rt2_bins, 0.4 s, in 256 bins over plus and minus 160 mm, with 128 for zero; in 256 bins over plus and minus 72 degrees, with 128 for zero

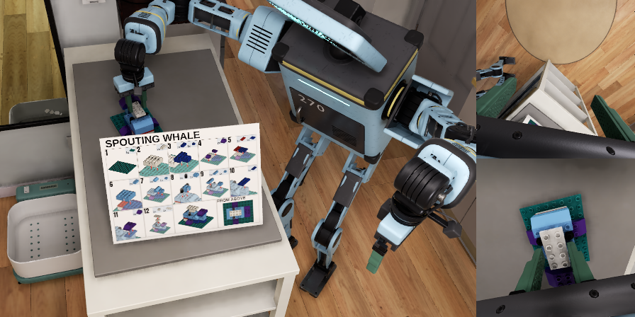R 427 -492 124, -2 0 -100, 93 -38 -2, 34. L 583 395 381, 0 0 -100, 100 -10 0, 110. Base. Camera 1278 474 1296, -56 -37 -74, -61 79 6

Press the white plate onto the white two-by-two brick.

0 115 140 163 128 128 128 92 128 128 128 128 128 128 0 128 128 128
